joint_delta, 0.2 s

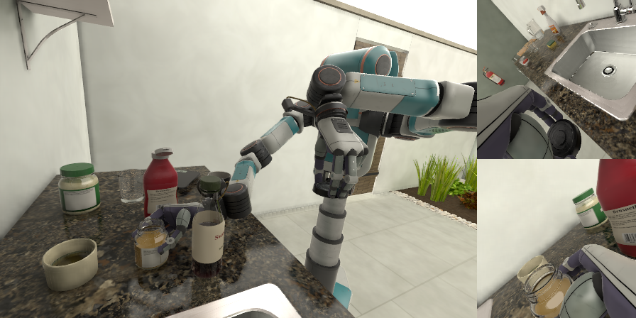R joints 62 14 -59 48 -21 -59 164, 822 -213 48, 93 11 -34, 12 -99 1, 61, tips 16 7 123, 21 83 123, 4 82 123, -13 82 120, -28 79 107. L joints 104 21 -92 85 65 -104 104, 608 77 199, 0 0 -100, -71 -70 0, 50, tips 16 -13 122, 24 -77 123, 6 -79 123, -8 -29 64, -17 -31 56. Torso joints 420. Camera 1064 165 355, -80 -54 -26, -58 81 7

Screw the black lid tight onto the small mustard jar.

R499515508537510481482485t499516497i500494500m500489498r500496500l500500500 L501501501504501498502485t500482497i499510499m500510498r500500499l500500501
